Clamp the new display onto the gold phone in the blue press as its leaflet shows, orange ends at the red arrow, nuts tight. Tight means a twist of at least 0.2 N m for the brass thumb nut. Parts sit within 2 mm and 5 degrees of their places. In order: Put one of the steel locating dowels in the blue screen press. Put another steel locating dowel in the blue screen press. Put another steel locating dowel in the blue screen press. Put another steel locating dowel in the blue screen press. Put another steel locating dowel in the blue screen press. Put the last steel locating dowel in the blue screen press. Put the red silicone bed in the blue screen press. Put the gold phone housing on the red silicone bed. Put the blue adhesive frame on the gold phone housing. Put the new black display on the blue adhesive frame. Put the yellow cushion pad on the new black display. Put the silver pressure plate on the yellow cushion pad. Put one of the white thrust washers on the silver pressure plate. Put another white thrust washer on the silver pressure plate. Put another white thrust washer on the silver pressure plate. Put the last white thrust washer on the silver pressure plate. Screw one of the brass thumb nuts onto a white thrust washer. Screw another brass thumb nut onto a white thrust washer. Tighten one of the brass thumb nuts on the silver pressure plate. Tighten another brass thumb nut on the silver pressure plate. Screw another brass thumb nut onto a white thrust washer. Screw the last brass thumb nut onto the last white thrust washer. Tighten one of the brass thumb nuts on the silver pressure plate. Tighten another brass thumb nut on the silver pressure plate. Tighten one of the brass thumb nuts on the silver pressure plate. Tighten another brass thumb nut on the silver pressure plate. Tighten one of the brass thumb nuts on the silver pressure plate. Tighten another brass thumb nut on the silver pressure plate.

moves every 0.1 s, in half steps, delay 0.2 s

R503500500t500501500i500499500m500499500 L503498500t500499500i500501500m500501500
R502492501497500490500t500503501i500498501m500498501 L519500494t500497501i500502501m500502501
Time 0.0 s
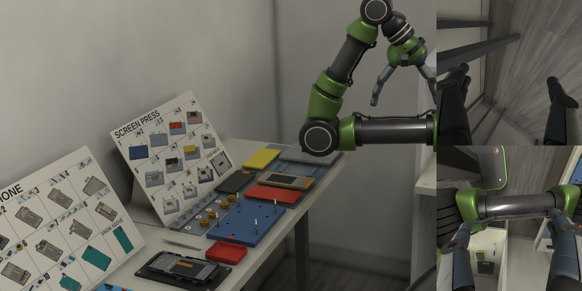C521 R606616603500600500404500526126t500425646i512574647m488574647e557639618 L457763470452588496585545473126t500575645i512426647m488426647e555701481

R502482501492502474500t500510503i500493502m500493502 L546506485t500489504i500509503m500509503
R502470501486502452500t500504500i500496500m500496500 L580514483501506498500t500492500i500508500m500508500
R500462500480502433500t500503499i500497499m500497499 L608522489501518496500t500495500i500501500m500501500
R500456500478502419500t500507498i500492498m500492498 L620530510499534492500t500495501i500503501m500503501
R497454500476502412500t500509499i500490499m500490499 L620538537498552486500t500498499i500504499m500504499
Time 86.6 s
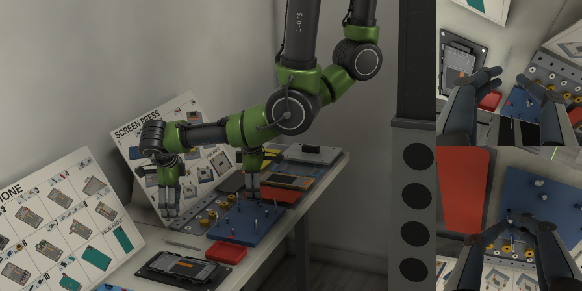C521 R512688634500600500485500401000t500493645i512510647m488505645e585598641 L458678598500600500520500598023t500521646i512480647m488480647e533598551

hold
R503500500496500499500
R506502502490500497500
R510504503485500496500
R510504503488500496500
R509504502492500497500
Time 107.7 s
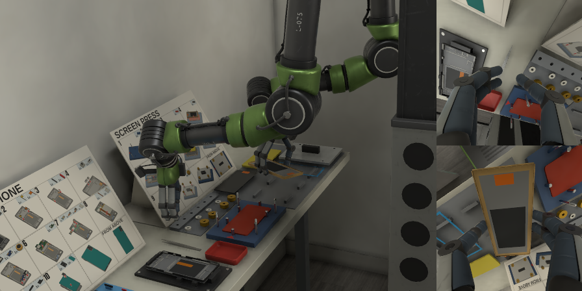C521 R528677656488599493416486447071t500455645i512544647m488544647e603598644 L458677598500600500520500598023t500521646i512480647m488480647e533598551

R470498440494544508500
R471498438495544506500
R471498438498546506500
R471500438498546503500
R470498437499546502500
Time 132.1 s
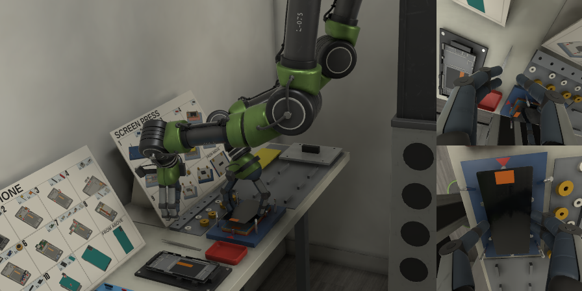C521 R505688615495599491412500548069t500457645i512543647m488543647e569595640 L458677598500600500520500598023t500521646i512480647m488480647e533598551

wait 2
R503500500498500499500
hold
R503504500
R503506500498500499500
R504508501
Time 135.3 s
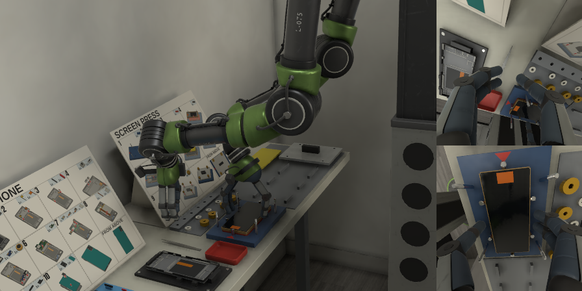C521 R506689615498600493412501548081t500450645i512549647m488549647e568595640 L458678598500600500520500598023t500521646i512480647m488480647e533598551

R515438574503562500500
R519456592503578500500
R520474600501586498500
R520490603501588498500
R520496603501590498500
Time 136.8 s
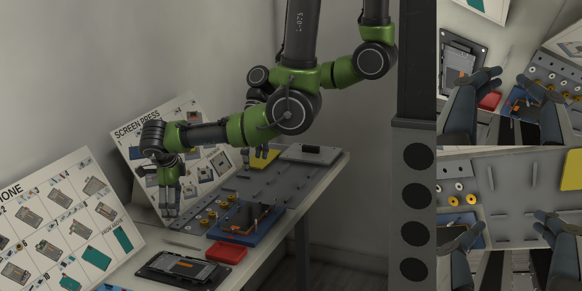C521 R516676673498600500559501581082t500450645i512549647m488549647e598599642 L458677598500600500520500598023t500521646i512480647m488480647e533598551

R516500605501590498500
R518500603501588498500
R515500604501588498500
R515500604501588498500
R515506604501588498500
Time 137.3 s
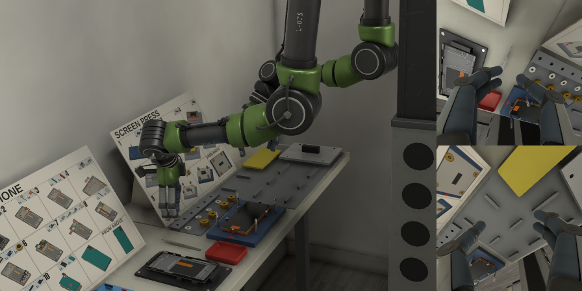C521 R519676695499600500596501527082t500450645i512549647m488549647e597599642 L458677598500600500520500598023t500521646i512480647m488480647e533598551

R516514602501586498500
R514532591503578500500
R514548575502564501500
R510554550503542500500
R506548529503524500500
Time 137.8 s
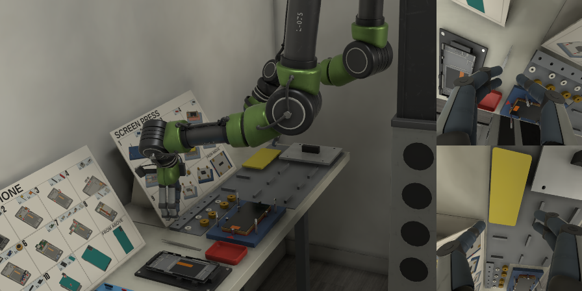C521 R522679716500600499594500465082t500450645i512549647m488549647e592599648 L458677598500600500520500598023t500521646i512480647m488480647e533598551

R502534511
R502520504
R502510501500502500500
hold
hold
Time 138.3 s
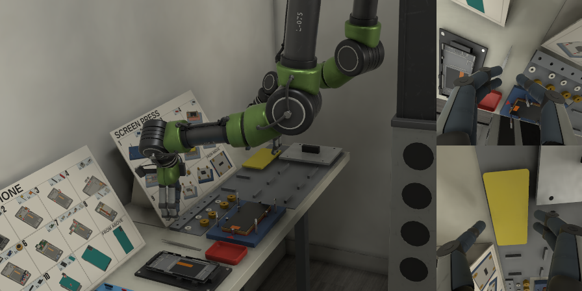C521 R523688722500600500587500451082t500450645i512549647m488549647e589598651 L458677598500600500520500598023t500521646i512480647m488480647e533598551

hold
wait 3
R501500496
hold
hold
R501498498
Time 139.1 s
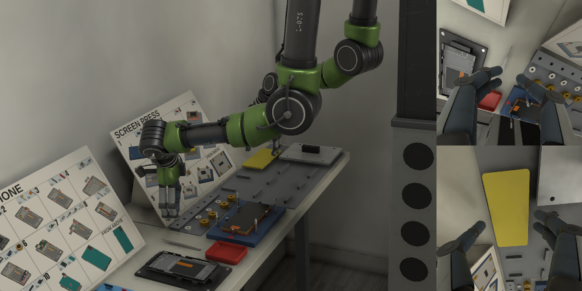C521 R523688722500600500587500451082t500450645i512549647m488549647e589598652 L458677598500600500520500598023t500521646i512480647m488480647e533598551

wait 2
R501512498
R501526498
R501530498
R501524498502500501500
R500516500
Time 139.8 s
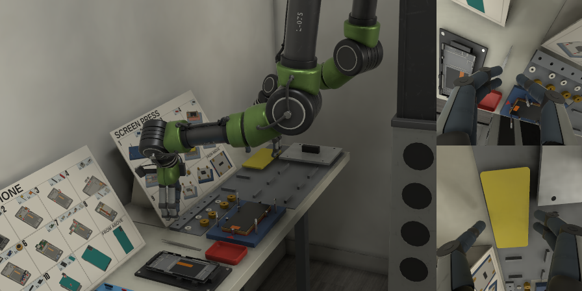C521 R523691721500600499587500451082t500450645i512549647m488549647e588598653 L458677598500600500520500598023t500521646i512480647m488480647e533598551

R500512500
hold
hold
R501500498
Rt500504500i500496500m500496500
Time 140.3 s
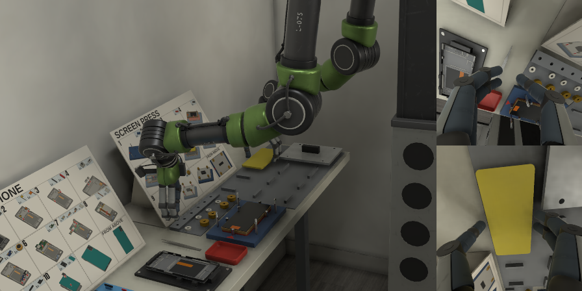C521 R523694721500600500587500451082t500450645i512549647m488549647e587598654 L458677598500600500520500598023t500521646i512480647m488480647e533598551

Rt500505500i500495500m500495500
Rt500505500i500495500
Rt500505500i500495500m500495500
Rt500501500i500499500m500499500
Rt500504500i500497500m500497500
Rt500506500i500496500m500496500
Ri500495500
Rt500506500m500495500
hold
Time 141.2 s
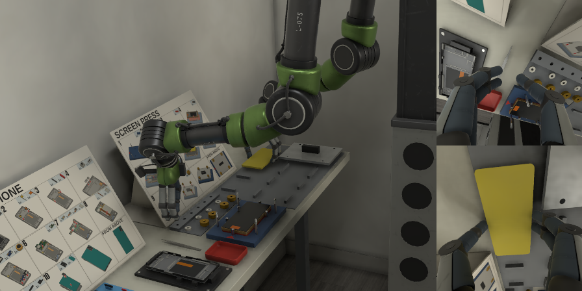C521 R523695721500600500587500451071t500456646i512544647m488544647e587598654 L458677598500600500520500598023t500521646i512480647m488480647e533598551

hold
R501492498
R502482497500498500500
R502460494500496500500
R499438484500488500500
R494422461500468500500
R490420433500444500500
R489440412500426500500
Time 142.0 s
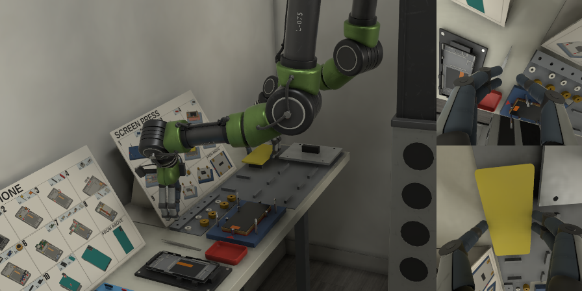C521 R523687720500600500589500455071t500456646i512544647m488544647e591599649 L458677598500600500520500598023t500521646i512480647m488480647e533598551

R487462400500416500500
R486484395500412500500
R485494394497410500500
R485498394497410500500
R484498395497410500500
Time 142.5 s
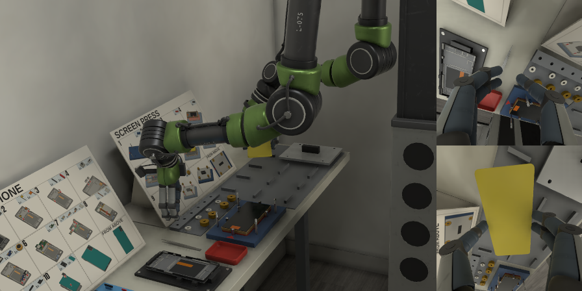C521 R520678703500600501600500502071t500456646i512544647m488544647e596599643 L459677598500600500520500598023t500521646i512480647m488480647e533598551

R484498395497410500500
R484500395497410500500
R485500394497412500500
R485502394497412500500
R485500394498410499500
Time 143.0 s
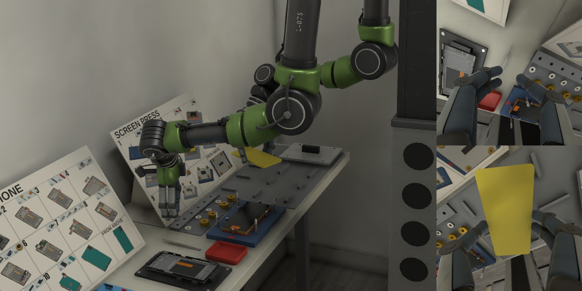C521 R516677678500600501573499569071t500456646i512544647m488544647e597599643 L458677598500600500520500598023t500521646i512480647m488480647e533598551

R485500394498410499500
R485500394498410499500
R486502395497410500500
R486500395497410500500
R485500394498410499500
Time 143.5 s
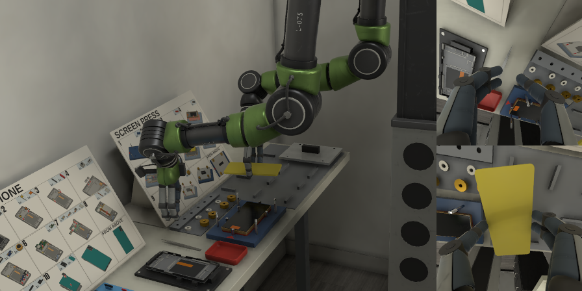C521 R513677658500600501522499598071t500456646i512544647m488544647e594599644 L458677598500600500520500598023t500521646i512480647m488480647e533598551

R485500394498412499500
R485500394498412499500
R485504394498412499500
R484510395498412499500
R486526402498418499500
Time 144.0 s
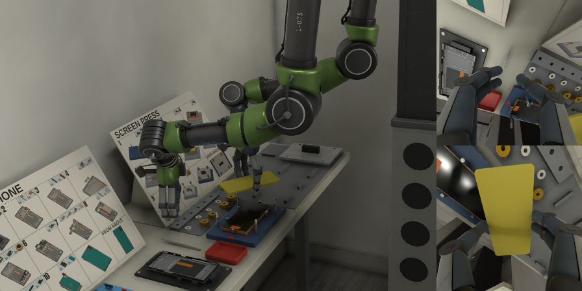C521 R509678634500600501451499587071t500456646i512544647m488544647e582598644 L458677598500600500520500598023t500521646i512480647m488480647e533598551

R490540417498430499500
R495548444498452499500
R498546469498472499500
R502532487
R504520495499494502500
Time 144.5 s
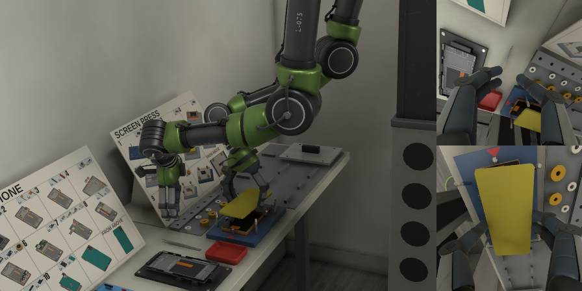C521 R505685616500600501414500551071t500456646i512544647m488544647e567595639 L458678597500600500520500598023t500521646i512480647m488480647e533598551

hold
R503504500
R501500498500500500500
R501500498
hold
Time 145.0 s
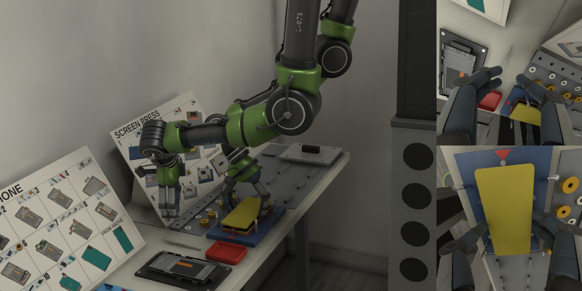C521 R506689615500600500412500548071t500456646i512544647m488544647e566594638 L458677598500600500520500598023t500521646i512480647m488480647e533598551

hold
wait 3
R503498502
hold
hold
hold
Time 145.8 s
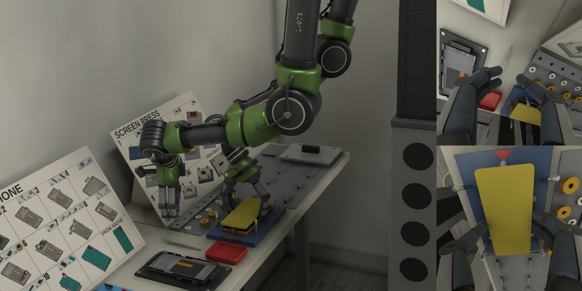C521 R505689615500600500412500548071t500456646i512544647m488544647e566594638 L458678598500600500520500598023t500521646i512480647m488480647e533598551

hold
R504502501
hold
R503504502
R503504502
R502504501
R503504500
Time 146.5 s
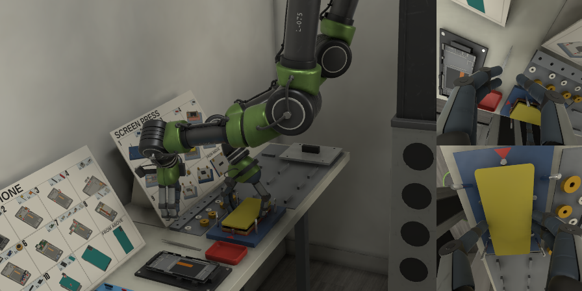C521 R506689615500600500412500548071t500456646i512544647m488544647e566594638 L458678598500600500520500598023t500521646i512480647m488480647e533598551

R503504500
R503506500
hold
R503498500
hold
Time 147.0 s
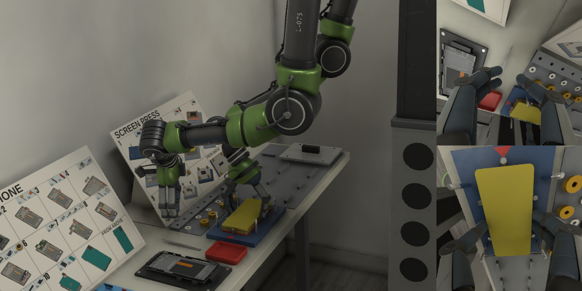C521 R506690615500600500412500548071t500456646i512544647m488544647e565594638 L458677598500600500520500598023t500521646i512480647m488480647e533598551

hold
R502500501
hold
hold
hold
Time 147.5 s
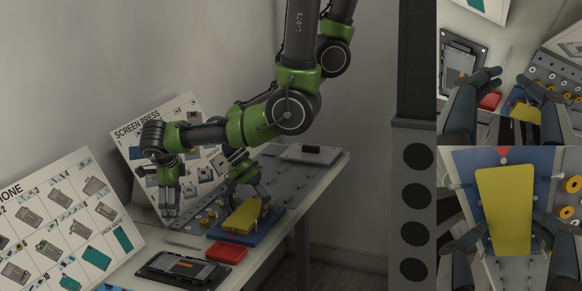C521 R506690615500600500412500548071t500456646i512544647m488544647e565594638 L458678598500600500520500598023t500521646i512480647m488480647e533598551

R503498500
hold
R501500498
hold
hold
hold
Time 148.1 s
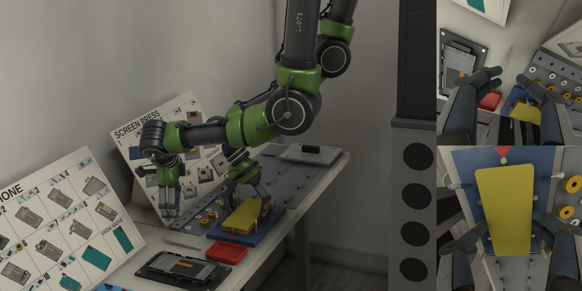C521 R506690615500600500412500548071t500456646i512544647m488544647e565594638 L458678598500600500520500598023t500521646i512480647m488480647e533598551

R502500501
R502500501
hold
hold
hold
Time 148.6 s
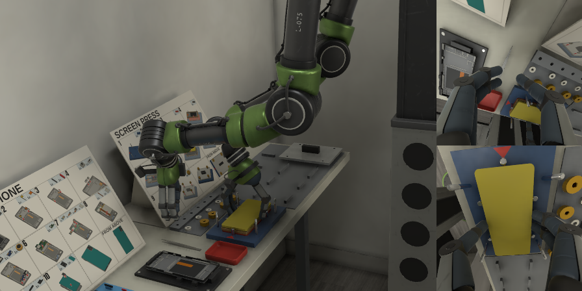C521 R506690615500600500412500548071t500456646i512544647m488544647e565594638 L458678598500600500520500598023t500521646i512480647m488480647e533598551

Rt500504500i500496500m500496500
R503500500t500501500i500499500m500499500
Rt500499500i500501500m500501500
Rt500498500i500502500m500502500
Rt500497500i500503500m500503500
Rt500498500
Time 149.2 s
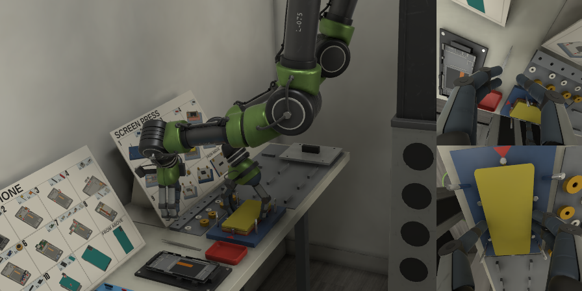C521 R506691615500600500412500548075t500454646i512546647m488546647e565594638 L458678598500600500520500598023t500521646i512480647m488480647e533598551

Rt500498500i500501500m500501500
R502492501
R503482502t500500499
R507462510500504500500t500501500
R515446524500510500500t500502500i500497500m500498500
R530444553500522500500t500504500m500497500
R547452580500534500500
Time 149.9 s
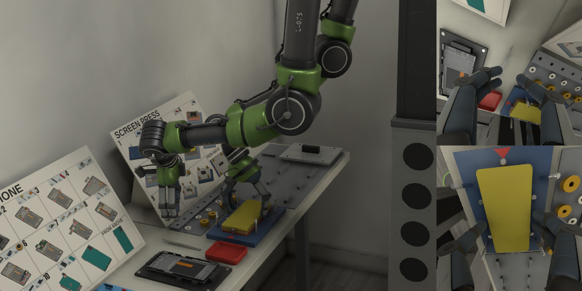C521 R506688615500600500412500548077t500452645i512547647m488547647e567594639 L458678598500600500520500598023t500521646i512480647m488480647e533598551

R557470600500542500500i500498500
R560484610500546500500t500505500i500496500m500496500
R562494611500546500500t500501500i500499500m500500499
R562496611500546500500t500505500i500497500m500497500
R561498608501546498500t500503500i500497500m500497500
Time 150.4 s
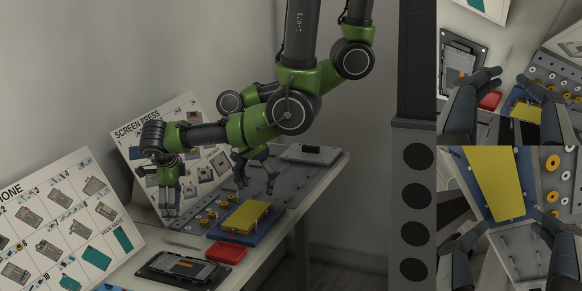C521 R515679632500600500426500568069t500457645i512543647m488544647e584598644 L458677598500600500520500598023t500521646i512480647m488480647e533598551

R560500610501546498500i500498500m500498500
R560500610503546500500t500506500i500495500m500495500
R562502611503546500500t500505500i500495500m500495500
R562502611503546500500i500495500m500495500
R562502611503546500500t500503500i500495500m500495500
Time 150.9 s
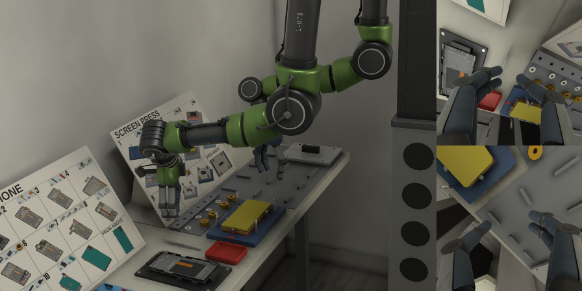C521 R529679658500600499457501590058t500463645i512539647m488539647e598599642 L458677598500600500520500598023t500521646i512480647m488480647e533598551

R559500612503546500500i500495500m500495500
R560500610501546498500t500502500i500498500m500498500
R560500610501546498500t500506499i500496499m500496499
R563500610501546498500t500505500i500495500m500495500
R561500608503546500500i500495500
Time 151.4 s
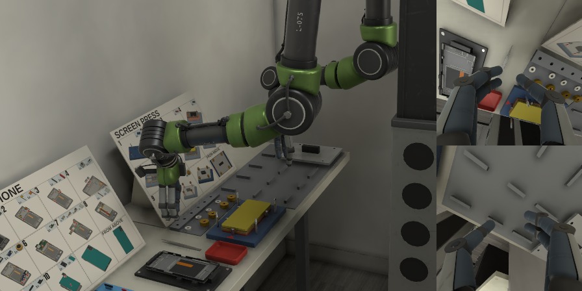C521 R542679681500600499490501599048t500467645i512533647m488533647e598599641 L458677598500600500520500598023t500521646i512480647m488480647e533598551

R560500610503546500500t500503500i500495500m500496500
R558500609501546498500t500500501i500499500m500499500
R558500609502546497500t500503500i500498500m500498500
R558506606502544497500i500497500m500497500
R556510599501542498500t500504500i500495500m500495500
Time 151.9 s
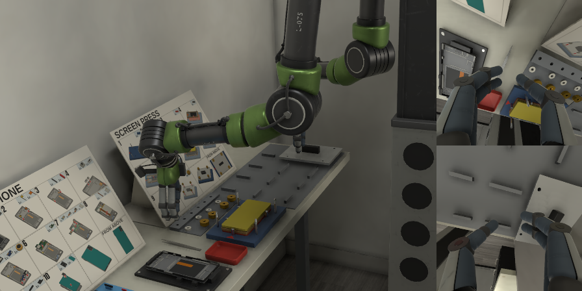C521 R553679702499600499520501598038t500473645i512527647m488528646e594599646 L458677598500600500520500598023t500521646i512480647m488480647e533598551

R544518578501532498500m500495500
R532522554501522498500t500503499m500498499
R518520529503512500500t500501500m500498500
R509512514503508500500
hold
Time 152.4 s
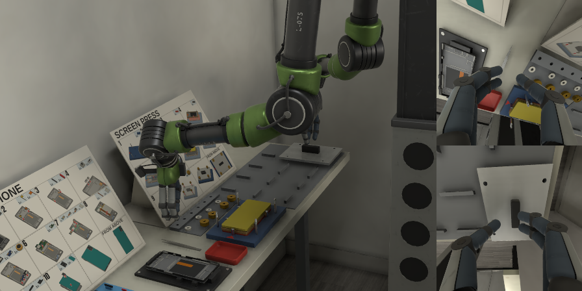C521 R564682722500600499547501588028t500477645i512522646m488523646e591597660 L459677598500600500520500598023t500521646i512480647m488480647e533598551

R502500501
hold
hold
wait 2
R500498497
hold
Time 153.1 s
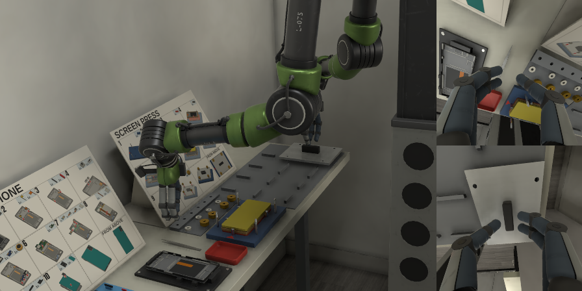C521 R565684723500600500549500587028t500477645i512522646m488522646e591597660 L459677598500600500520500598023t500521646i512480647m488480647e533598551

hold
hold
R501514496
R499528494
R499534494
R500528497
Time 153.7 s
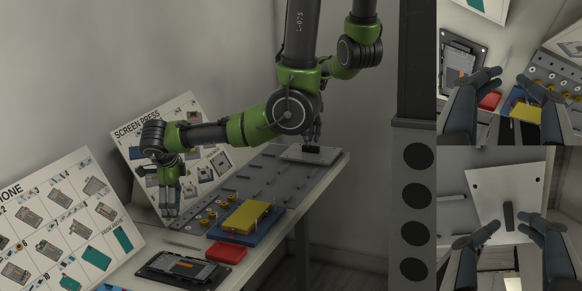C521 R565686723500600500549500587028t500477645i512522646m488522646e591597661 L459677598500600500520500598023t500521646i512480647m488480647e533598551

R500520497
R500514497
hold
R501504498
hold
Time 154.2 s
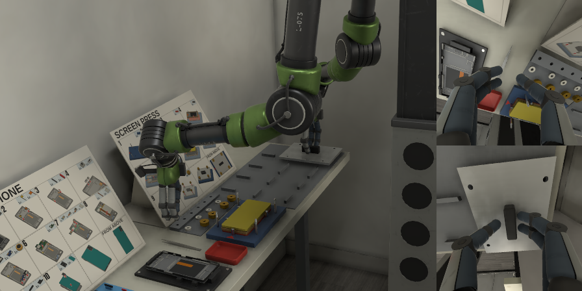C521 R564690723500600500549500587028t500477645i512522646m488522646e591597662 L458677598500600500520500598023t500521646i512480647m488480647e533598551

hold
hold
Rt500505500i500495500m500496500
hold
Rt500505500i500495500m500496500
Rt500505500i500495500m500496500
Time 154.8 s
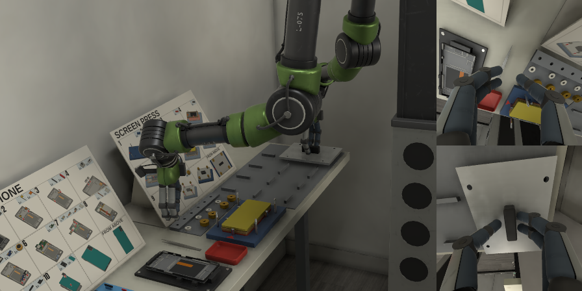C521 R564691723500600500549500587021t500480645i512519647m488519646e591597663 L459677598500600500520500598023t500521646i512480647m488480647e533598551

Rt500505500i500501500m500500501
Rt500505500i500501500m500501500
Rt500502499i500497499m500497499
R501498498t500506497i500491498m500492497
Rt500512495i500487496m500487496
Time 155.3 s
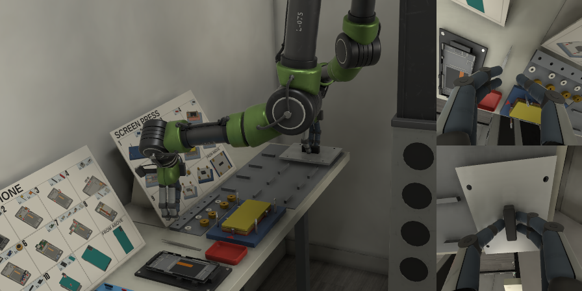C521 R564691723500600500549500587015t500486645i512518647m488518647e591597663 L458677598500600500520500598023t500521646i512480647m488480647e533598551

Rt500513494i500487496m500487496
Rt500514494m500488496
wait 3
R502490497
R501480496499498502500
R499456492500496500500
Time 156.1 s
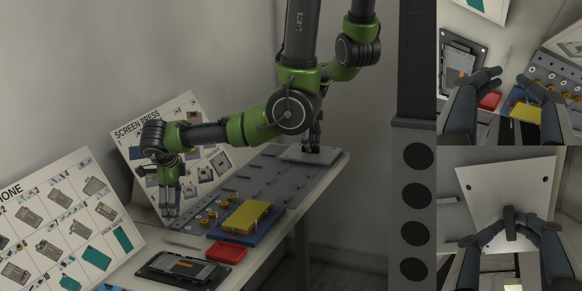C521 R564691723500600500549500587013t500486645i512516647m488516646e591597662 L459677598500600500520500598023t500521646i512480647m488480647e533598551

R493434482503492500500
R479420454504482498500
R464422428507472498500
R452442404507462498500
R446466392508458499500
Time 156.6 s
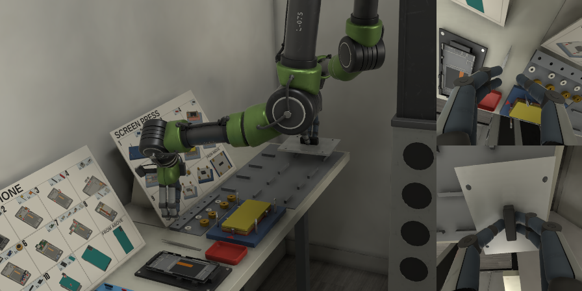C521 R561679717501600502541498591013t500486645i512516647m488516647e592598652 L459677598500600500520500598023t500521646i512480647m488480647e533598551

R441484388508454499500
R442492387508454499500
R444494388507454500500
R444496388504454501500
R442496387502454501500
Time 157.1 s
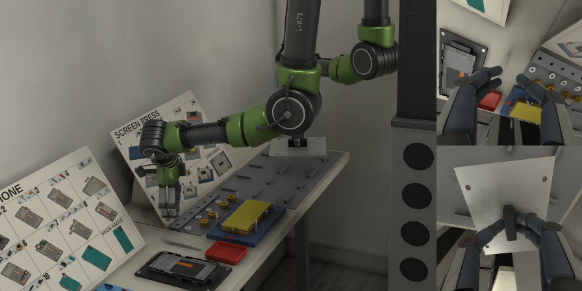C521 R550675696502600508512491599013t500486645i512516647m488516647e597599640 L458677598500600500520500598023t500521646i512480647m488480647e533598551

R442498387502454501500
R442498387500452503500
R442498387499452502500
R442498387497452500500
R441498388497454500500
